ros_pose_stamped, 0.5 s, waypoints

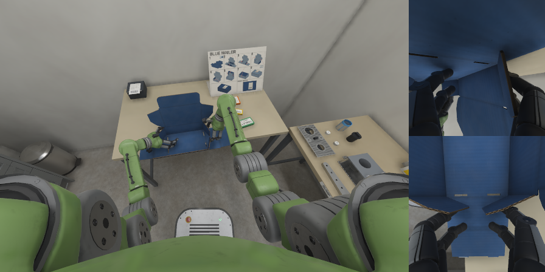R 569 -49 850, -4 22 -98, 98 19 0, 75, tips 18 -42 148, 18 50 151, -18 31 146, -18 -27 145. L 565 207 836, 61 -57 -54, 73 68 11, 85, tips 19 50 147, 18 -51 146, -18 -50 147, -18 50 147. Base. Head 0 57. Camera 101 0 1562, 54 0 -84, 0 -100 0
right_pose: {position: {x: 0.5688, y: -0.0494, z: 0.8496}, orientation: {x: -0.633, y: -0.766, z: -0.071, w: 0.085}}
right_gripper: {position: 0.0754}
right_thumb: {thumb_x: 0.0179, thumb_y: -0.0419, thumb_z: 0.1479}
right_index: {index_x: 0.0184, index_y: 0.0495, index_z: 0.1508}
right_middle: {middle_x: -0.0184, middle_y: 0.0306, middle_z: 0.1460}
right_ring: {ring_x: -0.0184, ring_y: -0.0273, ring_z: 0.1451}
left_pose: {position: {x: 0.5648, y: 0.2068, z: 0.8357}, orientation: {x: 0.376, y: 0.794, z: -0.145, w: 0.455}}
left_gripper: {position: 0.0854}
left_thumb: {thumb_x: 0.0192, thumb_y: 0.0501, thumb_z: 0.1466}
left_index: {index_x: 0.0184, index_y: -0.0514, index_z: 0.1463}
left_middle: {middle_x: -0.0184, middle_y: -0.0503, middle_z: 0.1465}
left_ring: {ring_x: -0.0184, ring_y: 0.0496, ring_z: 0.1465}
base: {forward: 0.0000, left: 0.0000, turn_left: 0.000}
head: {pan: -0.002, tilt: 1.002}

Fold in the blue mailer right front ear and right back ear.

right_pose: {position: {x: 0.5606, y: -0.0226, z: 0.8533}, orientation: {x: -0.635, y: -0.771, z: -0.026, w: 0.036}}
right_gripper: {position: 0.0478}
right_thumb: {thumb_x: 0.0184, thumb_y: -0.0381, thumb_z: 0.1464}
right_index: {index_x: 0.0184, index_y: 0.0336, index_z: 0.1463}
right_middle: {middle_x: -0.0184, middle_y: 0.0340, middle_z: 0.1461}
right_ring: {ring_x: -0.0184, ring_y: -0.0344, ring_z: 0.1463}
left_pose: {position: {x: 0.5616, y: 0.2061, z: 0.8259}, orientation: {x: 0.380, y: 0.793, z: -0.137, w: 0.455}}
left_gripper: {position: 0.0879}
left_thumb: {thumb_x: 0.0181, thumb_y: 0.0492, thumb_z: 0.1465}
left_index: {index_x: 0.0184, index_y: -0.0547, index_z: 0.1477}
left_middle: {middle_x: -0.0184, middle_y: -0.0507, middle_z: 0.1465}
left_ring: {ring_x: -0.0184, ring_y: 0.0499, ring_z: 0.1475}
